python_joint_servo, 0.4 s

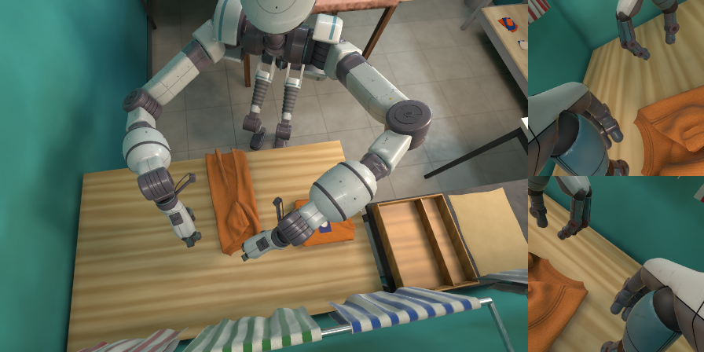R joints 109 36 -56 87 69 -76 12, 896 -117 908, -4 3 -100, 85 53 -1, 42, tips 21 27 153, 29 89 155, 6 89 155. L joints 149 37 -120 83 116 -40 -11, 903 128 901, 0 0 -100, -69 72 0, 27, tips 21 -34 153, 30 -81 154, 6 -82 155. Torso joints 268. Base. Camera 952 138 1814, -33 -5 -94, -25 97 3
right.servo_j([1.911, 0.620, -0.980, 1.515, 1.199, -1.328, 0.213])
right.gripper.move(0.042)
right.move_thumb(0.021, 0.027, 0.153)
right.move_index(0.029, 0.089, 0.155)
right.move_middle(0.006, 0.089, 0.155)
left.servo_j([2.599, 0.639, -2.093, 1.444, 2.033, -0.704, -0.187])
left.gripper.move(0.027)
left.move_thumb(0.021, -0.034, 0.153)
left.move_index(0.030, -0.081, 0.154)
left.move_middle(0.006, -0.082, 0.155)
torso.move(0.268)
base.move(0.000, 0.000, 0.000)

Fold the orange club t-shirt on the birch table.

right.servo_j([1.937, 0.597, -1.003, 1.502, 1.176, -1.332, 0.198])
right.move_thumb(0.022, 0.027, 0.153)
left.servo_j([2.597, 0.639, -2.092, 1.443, 2.033, -0.704, -0.188])
